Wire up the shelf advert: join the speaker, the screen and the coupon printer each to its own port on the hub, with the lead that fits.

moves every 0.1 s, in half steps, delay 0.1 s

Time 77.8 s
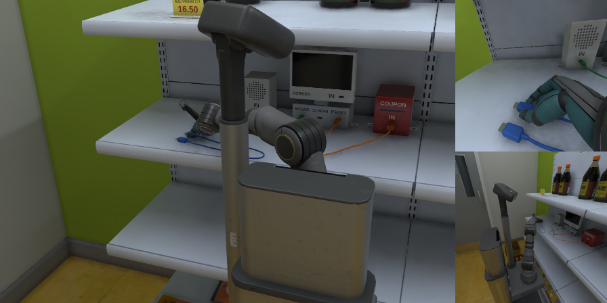C525 R467646600436565542555500584005t513527604i513552605m505537561e532610496

R503452499t501513496i502489496m500500497
R503460499i502488496
Rm500500497
hold
hold
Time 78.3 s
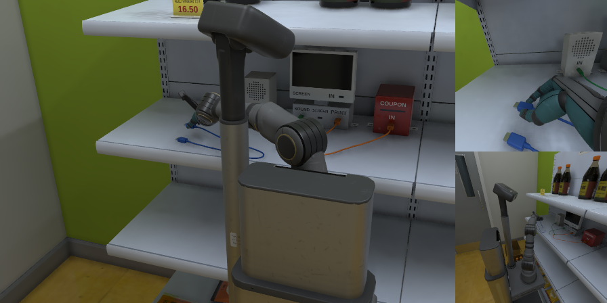C525 R467639600436565542555500584004t513528604i513552605m505537557e533610496

R520496496499508502500m500500498
R540492489499516502500
R574488481499530502500
R600488473500542500500m500500498
R619490470500552500500
R623492470500558500500
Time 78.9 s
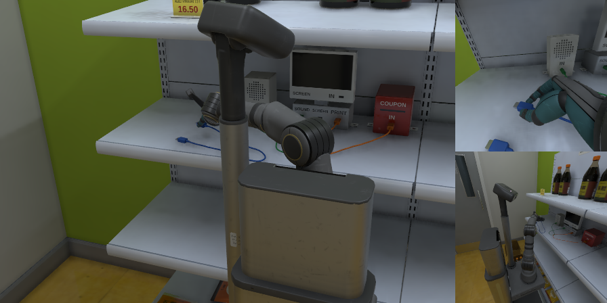C525 R477638598443564551567501574004t513528604i513552605m505537555e536608491

R624496472498560499500m500501499
R623498474498560499500
R624500477498560499500
R623500481498560499500
R624504483498560499500
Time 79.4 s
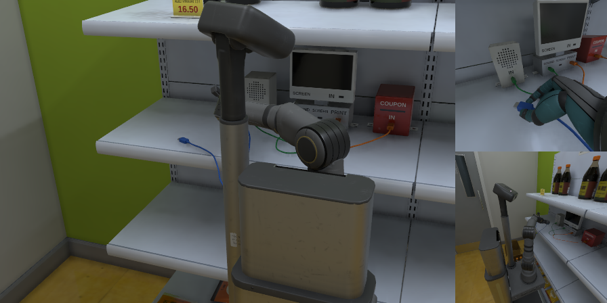C525 R505637592470564570592501539005t513528604i513552605m505538553e542606484

R624504488500560500500
R626506493500560500500
R626506502498560499500
R627508511498558499500
R624510521498556499500
